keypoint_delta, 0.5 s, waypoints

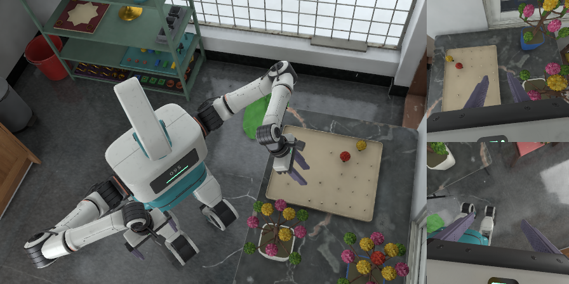R -372 1342 425, 0 100 0, -77 0 -64, 128. L 131 1357 649, 45 88 -14, -25 -3 -97, 51. Base. Camera 1671, -12 85 51, 99 14 0

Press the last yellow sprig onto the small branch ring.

R500500500500500500500500500 L627579613506498503505496503 B500500500
